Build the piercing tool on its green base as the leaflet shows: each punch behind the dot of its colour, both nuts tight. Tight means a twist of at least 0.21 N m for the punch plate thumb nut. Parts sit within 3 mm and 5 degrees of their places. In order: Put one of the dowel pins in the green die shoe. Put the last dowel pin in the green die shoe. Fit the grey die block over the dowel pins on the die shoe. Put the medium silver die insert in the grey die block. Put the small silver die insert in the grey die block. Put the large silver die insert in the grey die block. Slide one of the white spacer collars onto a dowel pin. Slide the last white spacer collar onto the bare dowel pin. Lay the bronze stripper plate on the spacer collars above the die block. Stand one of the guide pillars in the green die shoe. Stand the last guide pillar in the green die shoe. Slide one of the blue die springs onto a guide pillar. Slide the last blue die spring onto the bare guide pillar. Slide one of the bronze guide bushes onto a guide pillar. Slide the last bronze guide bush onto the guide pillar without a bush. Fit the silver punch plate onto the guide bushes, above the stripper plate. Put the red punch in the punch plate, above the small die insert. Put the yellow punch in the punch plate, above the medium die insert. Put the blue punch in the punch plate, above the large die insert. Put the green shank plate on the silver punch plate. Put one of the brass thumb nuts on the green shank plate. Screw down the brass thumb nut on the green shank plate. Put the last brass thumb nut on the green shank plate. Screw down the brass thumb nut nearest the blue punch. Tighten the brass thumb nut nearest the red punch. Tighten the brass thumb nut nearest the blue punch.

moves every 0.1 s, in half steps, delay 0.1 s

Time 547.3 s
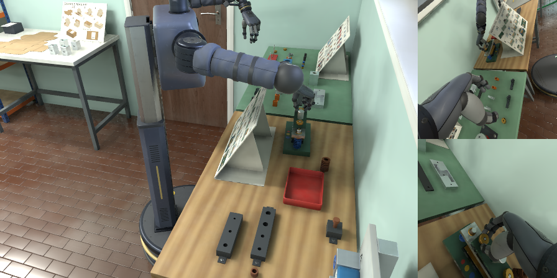C535 R594686572500600500599500517018t512528624i524562625m506560624r490543556l478542551e557613491 L547646691500600500455500589057t515489624i524418625m506417626r490460566l479460559e462604719

Rt498498500i500501500m500505501
Rt499497499i500502499m500505500
Ri500502499m500504500
Rt500498500
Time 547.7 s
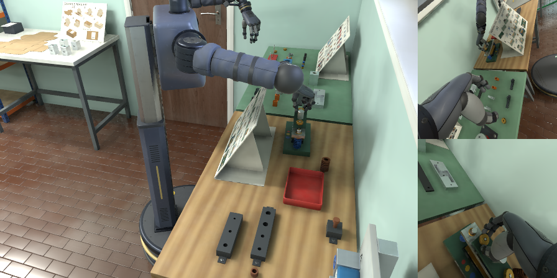C535 R594686573500600500599500517024t510525624i525564625m506565625r490543556l478542551e557613492 L547646691500600500455500589057t515489624i524418625m506417626r490460566l479460559e462604719

Rt501500500i500503500m500502500r500499502l500499501
Rt503500501i499503501r500500504l500498504
Rt504501501r500499503l501497504
R502500499500494500500r500498506l501498505
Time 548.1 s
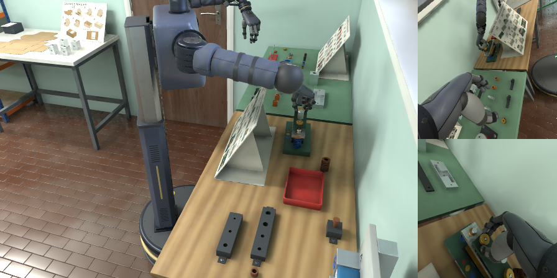C535 R594686573500600500599500517028t511524624i525567625m506568625r490542558l478541552e557613492 L547646691500600500455500589057t515489624i524418625m506417626r490460566l479460559e462604719

R502500499500462500500t502501500l500500503e492480475
R499500498500426500500r499500504l500500503
R497500499499410503500t501501500r500500502
R499498498500414500500r500500502l500500502e495448485
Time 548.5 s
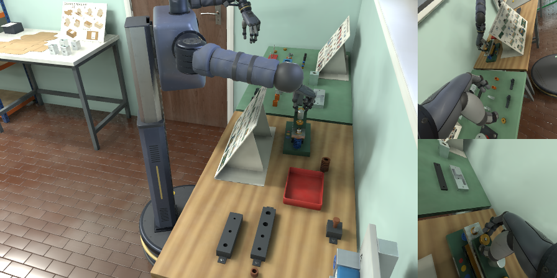C535 R594687573500600500590500544028t514525624i524568626m506568625r490540563l478539557e555610487 L547646691500600500455500589057t515489624i524418625m506417626r490460566l479460559e462605719

R502496499504448499500
R503496501502482499500l501500501
Rr500500501
Rt500504500i500495500m500496500
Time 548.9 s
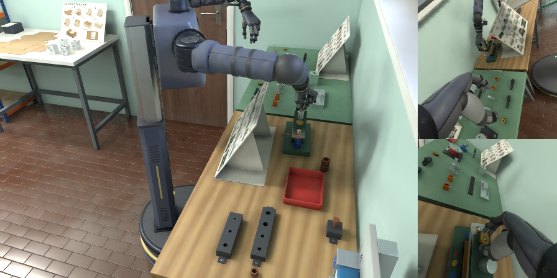C535 R594686573500600500565500576028t515525624i524568626m506568625r490540565l478539559e555603486 L547646691500600500455500589057t515489624i524418625m506417626r490460566l479460559e462603719

Rt500501500i500494500m500495500
Ri500494500
R500500500i500499500m500495500
Rm500495500
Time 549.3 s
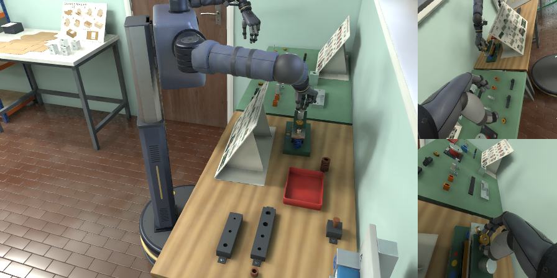C535 R594686573500600500565500576024t515525625i524564626m506564625r490540566l479539559e555603486 L547646691500600500455500589057t515489624i524418625m506417626r490460566l479460559e461603719

Rt501512497i499493498m500496498r500500499
Rt502521494i498489496m500494496r500500497l500500497
Rt502519495i498490497
R500500500500504500500t502520494i498489497m500492497r500500497
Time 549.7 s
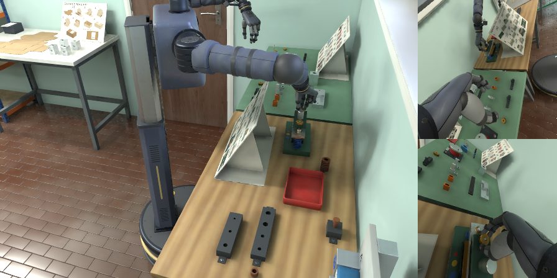C535 R594686573500600500565500576020t514527624i524563625m506563625r490540564l479539558e555603486 L547646691500600500455500589057t515489624i524418625m506417626r490460566l479460559e461603719

R500500500500520500500r500500497l501501498
R500500500500538500500t503520494l501501498e500518500
R500500500500546500500r500500497l501501498
R500500500500546500500t506520494m499491496r500500497l500500498
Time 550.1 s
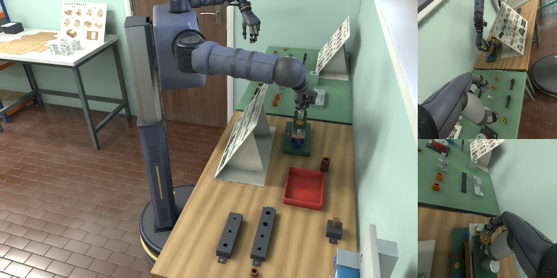C535 R594686573500600500578500562020t512528624i524562626m507563625r490540561l479540555e555605486 L547646691500600500455500589057t515489624i524418625m506417626r490460566l479460559e461604719

R500500500500548500500t508521494i498489496m499491496l500500498
R502498499500544500500t509524492i498488495m499489495r499501497l500500498
R502498499499528498500t509526491i497487495m499488495
Rt509528490i497487495l500501499
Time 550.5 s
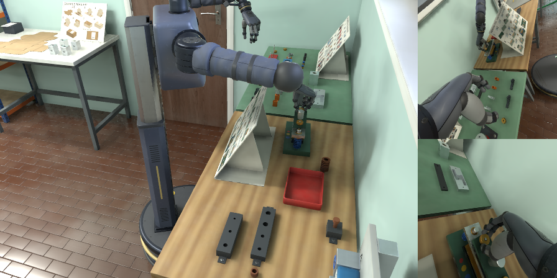C535 R594686573500600500594500534019t511528624i525561625m506563625r490541558l479540552e556610488 L547646691500600500455500589057t515489624i524418625m506417626r490460566l479460559e462604719

Rr500501499l500501499
Rt510527490m500487494
R501500497500504500500
R501500497500516500500t511527490r500502499e506496511
R501498497500526500500
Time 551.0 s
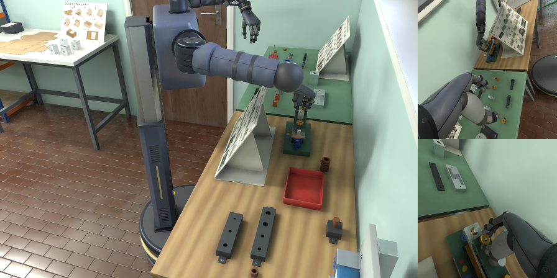C535 R594686573500600500595499531018t511529624i525561625m506563625r490542556l478541551e556611489 L547646691500600500455500589057t515489624i524418625m506417626r490460566l479460559e462604719

R501498497498520501500
hold
R501500497500504500500t513527490
hold
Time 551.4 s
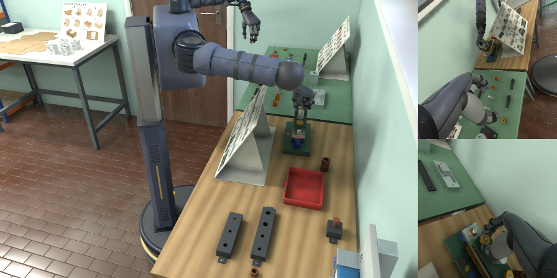C535 R594686573500600500598500519018t511528624i525561625m506563625r490543556l478541551e557611492 L547646691500600500455500589057t515489624i524418625m506417626r490460566l479460559e462604719

hold
Rt511521493i497490496m499489495
Rt504507499i499497499m500496499
Rt500499500i500501500m500501500
Rt500498500i500502500m500502500
Rt500498500i500503500m500504500
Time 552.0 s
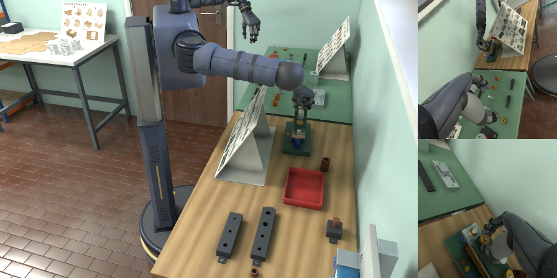C535 R594686573500600500598500519020t510527624i525561625m506564625r490543556l478541551e557611492 L547646691500600500455500589057t515489624i524418625m506417626r490460566l479460559e462604719

Rt500497500i500504500m500505500
Rt503496500i499507500r500498504l500500503
Rt504498500i499505500r500499503l500499503
Rt503500500m500501500r500498507l501498506
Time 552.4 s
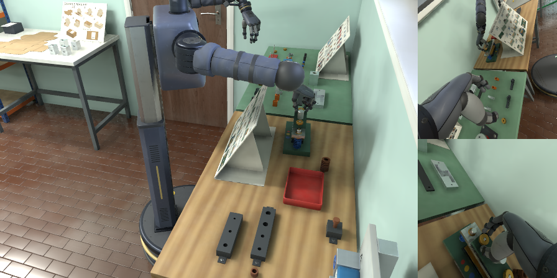C535 R594686572500600500598500518029t511523624i525567625m506569625r490543557l478541552e557611492 L547646691500600500455500589057t515489624i524418625m506417626r490460566l479460559e462604719

Rt502501500r500499504
Rr500500504l500500503
Rr500500502l500500502
Rr500500502l500500502
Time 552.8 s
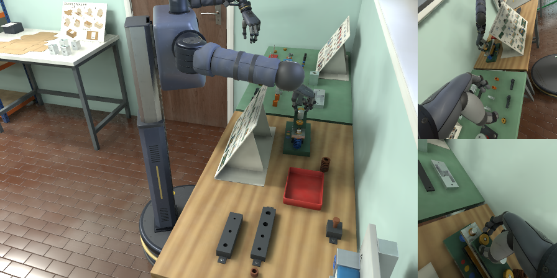C535 R594686573500600500598500518031t514523624i524570625m506570625r490541562l479539557e557611492 L547646691500600500455500589057t515489624i524418625m506417626r490460566l479460559e462604719

hold
Rr500499502
Rt501502500i500499500m500499500
Rt501504500i499498500m500498500
R498500501500494500500t500502500i500499500m500499500
R498500501500464500500t500505499i499498499m500498499r500500499
R500500500501434502500t500500501i500500501m500500501r499500500
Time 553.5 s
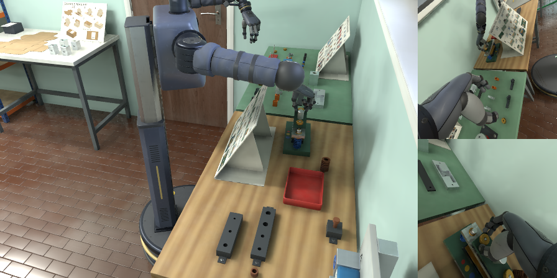C535 R594686573500600500598500520028t515525624i524568625m506568625r490540566l479539559e557611492 L547646691500600500455500589057t515489624i524418625m506417626r490460566l479460559e462604719

R499500498501420502500i500501500m500500501e484468465
R499500498502422499500m500501500r500500501
R502498499502452499500
Rt500500499
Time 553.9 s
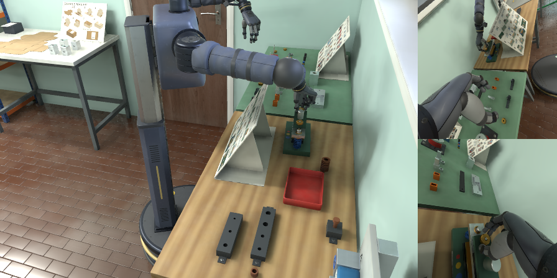C535 R593686573499600500578501562028t515525625i524568625m506568626r490540566l479539559e555605486 L547646691500600500455500589057t515489624i524418625m506417626r490460566l479460559e462603719

hold
Rt500507499i500497500m500496500
Rt500501500i500490500m500490500
Rt501508498i500498499m500498499r500500499
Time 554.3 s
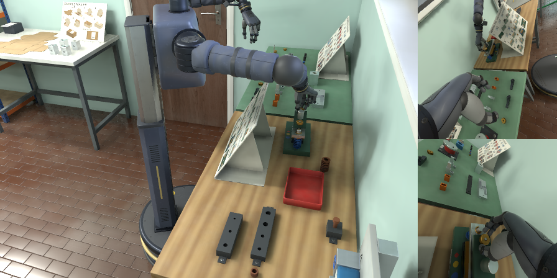C535 R594686573499600500569500572028t515525624i524568625m506568625r490540566l479540559e554604485 L547646691500600500455500589057t515489624i524418625m506417626r490460566l479460559e461603719

Rt502519494i499495498m500495497r500500497l500500498
Rt503531488i498491496m499491494
Rt503531487i498489496m499488494r500500497l501500497
R501498502499502498500t503531488i498487496m499487495r500500497
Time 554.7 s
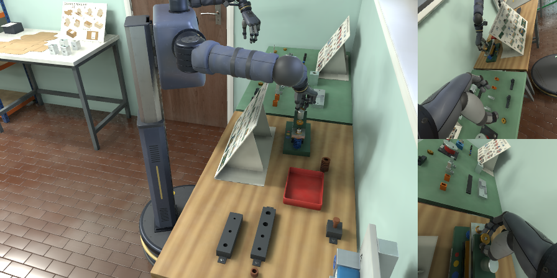C535 R593687573499600500569501572021t515529623i524565624m506565624r490540564l478540558e554604485 L547646691500600500455500589057t515489624i524418625m506417626r490460566l479460559e462603719

R503498503499518498500m500486495r500500497l501501498
R504498501500536500500r500500497l500500498e501518504
R504498501500546500500m500486494r500500497l500500498 Le500506500
R504498501500544500500e507518515
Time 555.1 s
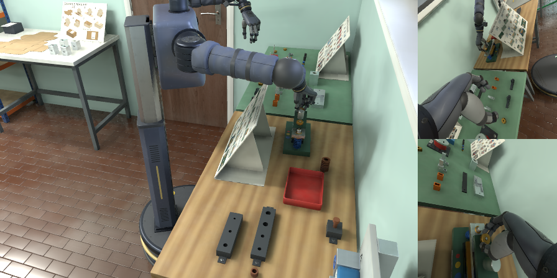C535 R593686573499600500578501562020t515530624i523564624m506565625r490540561l479540555e554607486 L547646691500600500455500589057t515489624i524418625m506417626r490460566l479460559e461603719

R502498499501528497500m499485493r500501497l500501498
hold
R504498499500502500500
Rt509530488r499501499l500501498
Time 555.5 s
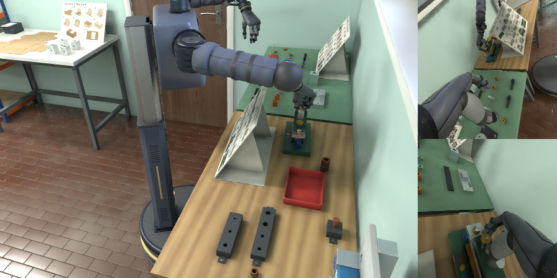C535 R593686573500600500589499545019t511530623i524563624m506565625r490541558l479541553e555610487 L547646691500600500455500589057t515489624i524418625m506417626r490460566l479460559e461604719

hold
R502498499500504500500
R502498499500514500500t509530488r500502499
R503498501500524500500
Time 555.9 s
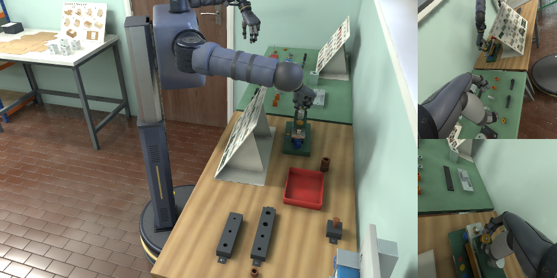C535 R593686573500600500590500544019t512530623i524563624m506565624r490541557l478542551e555610487 L547646691500600500455500589057t515489624i524418625m506417626r490460566l479460559e461604719

R502498499500530500500e509506520
R504498499499528498500t511530487
R504498499497518499500
hold
